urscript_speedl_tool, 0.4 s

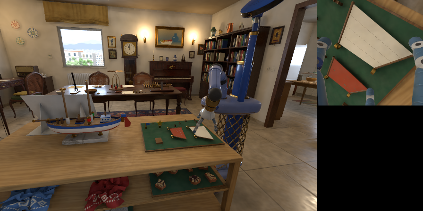R 299 414 876, -5 93 38, 14 38 -91, 142, tips 0 -82 146, 72 41 147, -71 41 147. Base. Camera 507, 1 31 95, 100 -2 0

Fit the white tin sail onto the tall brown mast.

speedl(in_tool([-0.001, 0.010, 0.026, 0.00, 0.01, 0.02]), a=5)
rq_move(0)
set_thumb([0.000, 0.000, 0.000])
set_index([0.000, 0.000, 0.000])
set_middle([0.000, 0.000, 0.000])
set_base([0.000, 0.000, 0.000])
